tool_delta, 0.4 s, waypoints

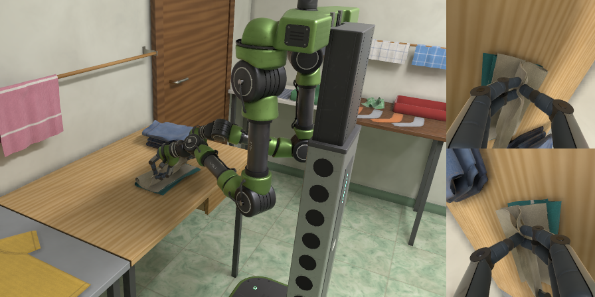R -125 753 1594, -44 87 23, 66 49 -57, 0, tips 0 -4 141, 12 8 145, -12 5 144. L -231 763 1420, -44 87 23, -85 -48 21, 0, tips 0 6 141, 12 -7 144, -12 -9 144. Base. Camera 1631, 2 41 91, 100 -5 0

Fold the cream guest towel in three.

R506528524501500500500t500515491i500483492m500486493 L505477519499500500500t500482490i500515493m500516493 B500500500
